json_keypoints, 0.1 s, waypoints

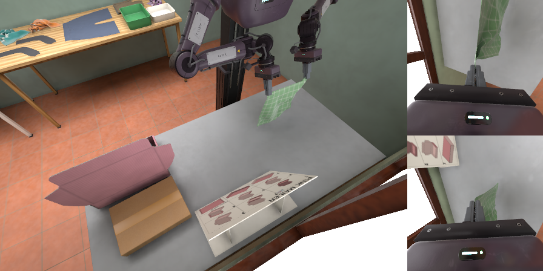R 320 -77 281, 46 1 -89, -89 -1 -46, 2. L 316 153 281, 46 1 -89, -89 -1 -46, 2. Base. Camera 774 -606 885, -52 22 -83, 45 89 -4
{"right": {"points": [264.4, -78.0, 387.1, 329.6, -77.0, 285.8, 310.3, -77.3, 275.7]}, "left": {"points": [261.0, 151.9, 387.5, 306.8, 152.7, 276.1, 326.0, 153.0, 286.1]}, "base": [0.0, 0.0, 0.000]}

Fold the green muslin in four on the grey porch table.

{"right": {"points": [270.8, -77.3, 385.1, 335.3, -76.8, 283.3, 314.9, -77.1, 272.9]}, "left": {"points": [268.0, 151.8, 385.9, 312.5, 152.4, 274.0, 330.5, 152.7, 282.9]}, "base": [0.3, 0.5, 0.000]}
